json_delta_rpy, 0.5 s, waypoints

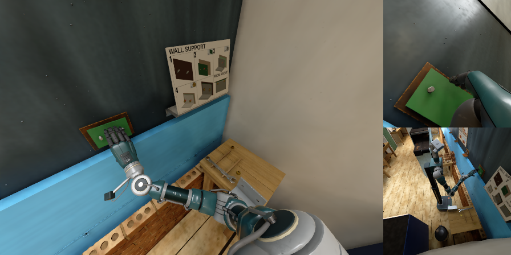R 622 31 1129, 96 15 -23, 23 3 97, 96, tips 15 -20 118, 21 114 121, 4 115 120, -13 115 117, -28 113 96. Base. Head -32 40. Camera 125 -47 1541, 65 -40 -64, -53 -85 0

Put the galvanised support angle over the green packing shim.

{"arm": {"position": {"x": -4.4, "y": 3.2, "z": -33.0}, "rotation": {"roll": -2.9, "pitch": 14.4, "yaw": 0.1}, "thumb": {"thumb_x": 0.0, "thumb_y": -0.6, "thumb_z": -0.4}, "index": {"index_x": 0.2, "index_y": 3.8, "index_z": -2.8}, "middle": {"middle_x": 0.1, "middle_y": -0.6, "middle_z": 0.5}, "ring": {"ring_x": 0.1, "ring_y": 0.4, "ring_z": -0.2}, "little": {"little_x": 0.0, "little_y": -0.5, "little_z": 0.5}}, "head": {"pan": 0.1, "tilt": 0.0}}
